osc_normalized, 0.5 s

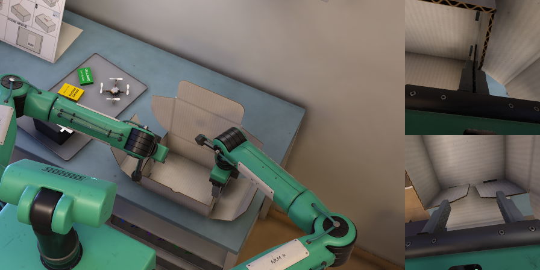R 573 -141 916, 2 1 -100, 100 2 2, 78. L 594 88 874, 49 0 -87, 0 100 0, 2. Base. Camera -258 -373 2356, 54 20 -82, 45 -89 8

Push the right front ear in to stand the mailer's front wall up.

[0.000, 0.000, 0.000, 0.000, 0.000, 0.000, -0.44, -0.001, 0.000, 0.004, -0.003, 0.001, -0.002, 0.49, 0.000, 0.000, 0.000]
